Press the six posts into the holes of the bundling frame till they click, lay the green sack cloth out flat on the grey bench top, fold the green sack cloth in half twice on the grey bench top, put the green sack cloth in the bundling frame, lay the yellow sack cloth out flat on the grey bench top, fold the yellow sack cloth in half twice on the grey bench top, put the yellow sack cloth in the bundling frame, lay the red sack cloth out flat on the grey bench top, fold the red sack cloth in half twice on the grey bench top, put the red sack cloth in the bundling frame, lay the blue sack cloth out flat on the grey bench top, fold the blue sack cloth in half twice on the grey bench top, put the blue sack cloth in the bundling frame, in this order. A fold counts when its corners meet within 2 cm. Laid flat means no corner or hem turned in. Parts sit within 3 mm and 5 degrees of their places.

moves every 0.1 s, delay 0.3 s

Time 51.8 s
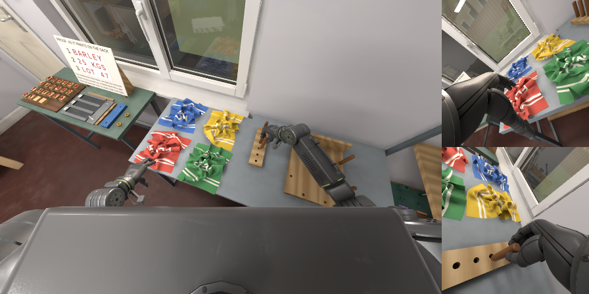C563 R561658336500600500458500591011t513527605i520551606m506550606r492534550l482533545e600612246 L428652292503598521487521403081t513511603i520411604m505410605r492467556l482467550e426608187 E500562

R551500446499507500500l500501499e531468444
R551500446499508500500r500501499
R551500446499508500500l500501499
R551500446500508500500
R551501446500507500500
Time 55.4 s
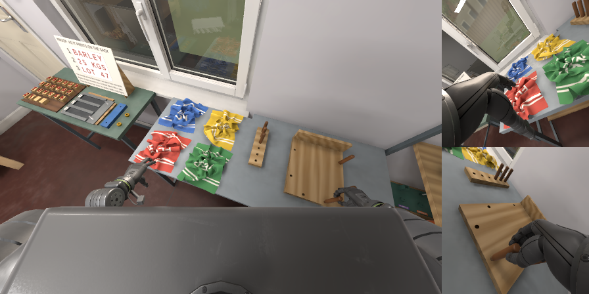C563 R626665269500600501490499600011t513526604i520551605m505550605r492536547l482535543e597595186 L428651292503598521487521403081t513511603i520411604m505410605r492467556l482467550e426608188 E500562

R500506501
R500506501
hold
hold
hold
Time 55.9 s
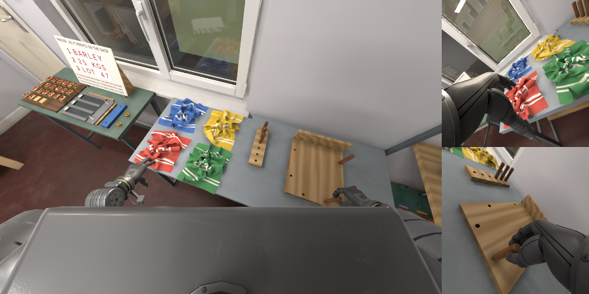C563 R626667269500600501490499600011t513526604i520551605m505550605r492536547l482535543e597595187 L428651292503598521487521403081t513511603i520411604m505410605r492467556l482467550e426608188 E500562

Rt500509498i500496499m500496499
Rt500503500i500499500m500499500
Rt500499500i500501500m500501500
Rt500499500i499501500
Rt500498499i500502499m500502499
Rt500498500i500503500m500502500
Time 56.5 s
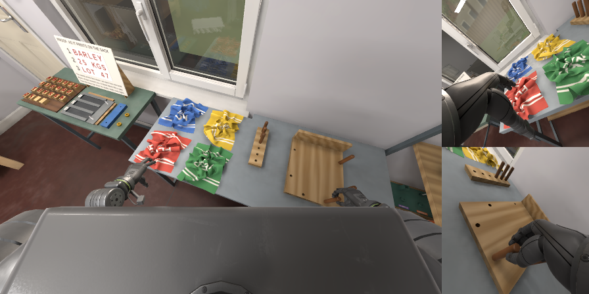C563 R626667269500600501490499600012t513526605i520551605m505550606r492536547l482535543e597596187 L428651292503598521487521403081t513511603i520411604m505410605r492467556l482467550e426608188 E500562

Rt500495500i500506500m500507500r500499501l500500501
Rt500492500i500509501m500510500r500498503
Ri500507500r500499505l500499503
Rr500499504l501497504
Rl501498505
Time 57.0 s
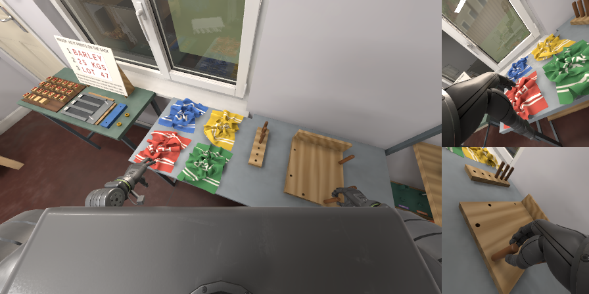C563 R626667269500600501490499600022t512522605i520557605m505556606r492535548l482535543e597596187 L428651292503598521487521403081t513511603i520411604m505410605r492467556l482467550e426608188 E500562

Rr500500502
R499498500r500500502
R499488500l500500501
R498475502r500500502l500500501e497497494
R491466511e495501497
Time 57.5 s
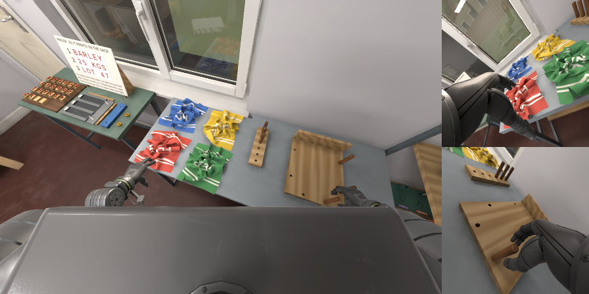C563 R626667269500600501490499600034t512516604i520562605m505562605r492534553l482532549e597596187 L428651292503598521487521403081t513511603i520411604m505410605r492467556l482467550e426608188 E500562

R482464522500498500500e498504502
R471474535500496500500
R463486545499494500500
R458495552500493500500
R457498554500493500500
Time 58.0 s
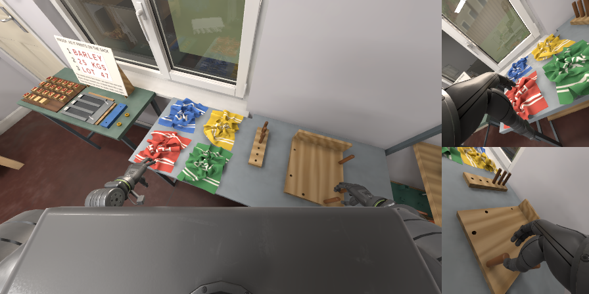C563 R624658272500600501490499599034t512516604i520562605m505562605r492534555l482532550e596595186 L428651293503598521487521403081t513511603i520411604m505410605r492467556l482467550e426608188 E500562

R456499554500493500500e514517541
R455499554500493501500
R455499554500493501500
R455499554501493500500
R455499554501493500500
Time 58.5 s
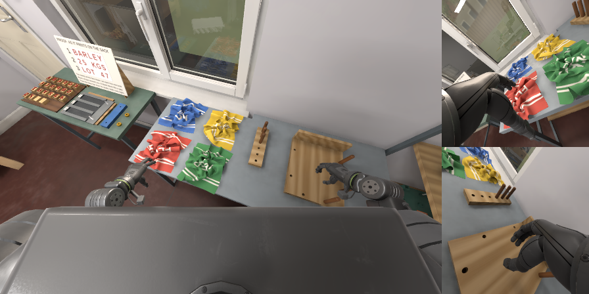C563 R606654295500600500480500598034t512516604i520562605m505562605r492534555l482532550e602603202 L428651292503598521487521403081t513511603i520411604m505410605r492467556l482467550e426608188 E500562

R455499555501492500500
R455499554500492501500
R455499554500493501500e482519559
R455499554501493500500
R454499554501493500500
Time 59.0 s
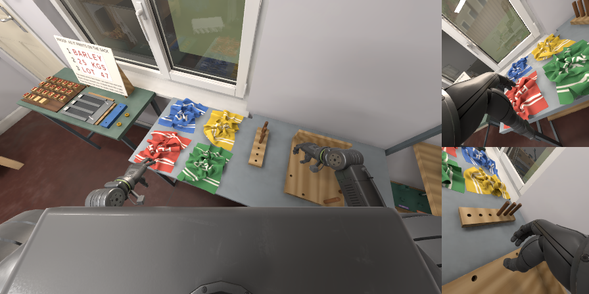C563 R587654317500600499470501595034t512516604i520562605m505562605r492534555l482532550e601612225 L428651292503598521487521403081t513511603i520411604m505410605r492467556l482467550e426608187 E500562

R455499552501493500500
R458499549501493501500
R464499542501494501500
R472499532501495500500
R482499519
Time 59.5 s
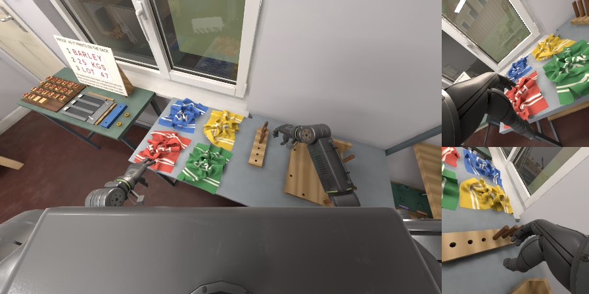C563 R570654338500600499461501592034t512516604i520562605m505562605r492534555l482532550e594616245 L428651292503598521487521403081t513511603i520411604m505410605r492467556l482467550e426608187 E500562

hold
R497499502
hold
hold
hold
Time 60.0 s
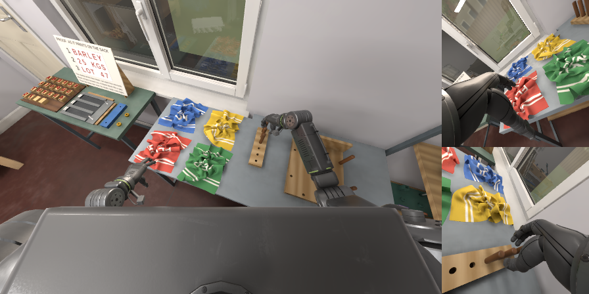C563 R560654350500600500456501590034t512516604i520562605m505562605r492534555l482532550e587616258 L428651292503598521487521403081t513511603i520411604m505410605r492467556l482467550e426608187 E500562

hold
hold
R501500498
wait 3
R500507498
R500516498500500501500
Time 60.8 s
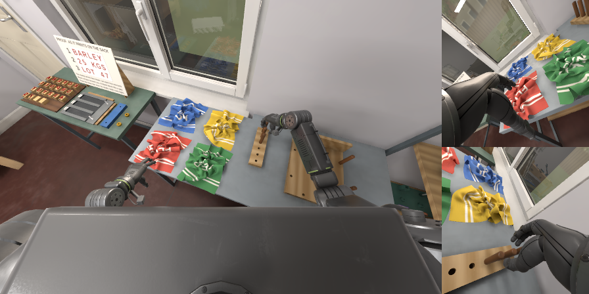C563 R560654350500600500456500590034t512516604i520562605m505562605r492534555l482532550e586616258 L428651292503598521487521403081t513511603i520411604m505410605r492467556l482467550e426608187 E500562

R500526497
R500530498
R500529498
R500524499
R500515499
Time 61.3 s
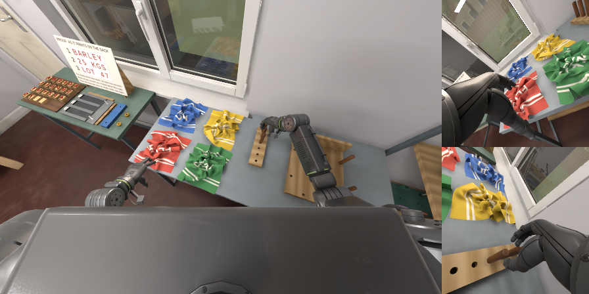C563 R560661350499600500456500590034t512516604i520562605m505562605r492534555l482532550e585617257 L428651292503598521487521403081t513511603i520411604m505410605r492467556l482467550e426608187 E500562

hold
hold
hold
hold
Rt500505500i500496500m500495500
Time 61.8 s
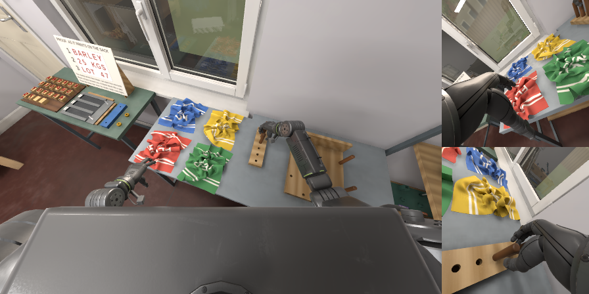C563 R560668350499600500456500590034t512516604i520562605m505562605r492534555l482532550e584618257 L428651292503598521487521403081t513511603i520411604m505410605r492467556l482467550e426608187 E500562

hold
Rt500505500i500496500m500495500
Rt500504500i500496500m500494500
Rt500504500i500496500m500495500
Rt500504500i500496500m500494500
Rt500504500i500496500m500494500
Rt500505500i500496500m500494500
